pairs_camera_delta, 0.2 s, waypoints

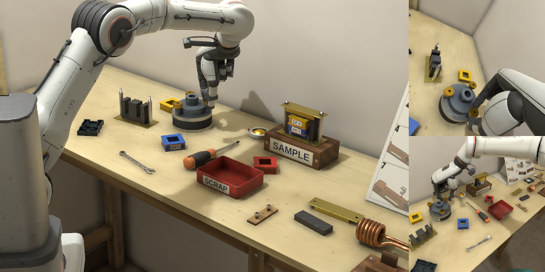R 12 -102 1855, -1 90 43, -27 -42 87, 10, tips 22 45 177, 22 89 179, 9 63 89, -14 60 80, -31 59 73. Base. Camera 799, 1 -90 -43

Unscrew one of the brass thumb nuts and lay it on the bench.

position x=+0 y=-1 z=-1 rotation rx=+0.3 ry=+14.2 rz=+6.4 grip=+3 thumb thumb_x=+0 thumb_y=-3 thumb_z=+0 index index_x=+0 index_y=+2 index_z=+0 middle middle_x=+0 middle_y=-1 middle_z=+1 ring ring_x=+0 ring_y=+0 ring_z=+0 little little_x=+1 little_y=+0 little_z=+0 | base forward=+0 left=+0 turn_left=+0.0
